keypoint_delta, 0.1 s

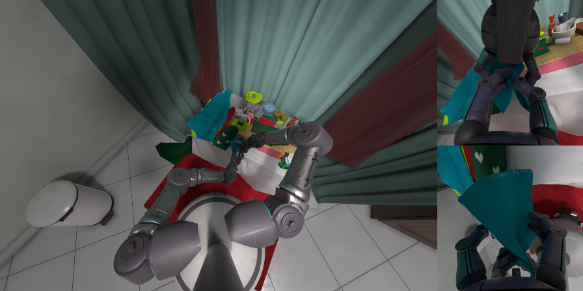R 109 701 363, -41 88 22, 76 47 -44, 46, tips 0 -29 96, 8 28 97, -8 29 97. L 114 677 339, 41 19 89, 76 47 -45, 0, tips 0 4 96, 8 -2 97, -8 -2 98. Camera 824, 0 88 47, 100 0 0

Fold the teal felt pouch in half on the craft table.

R511491515488498485495502481t500500500i500500501m500499500 L500500500t500466464i500530474m500530474
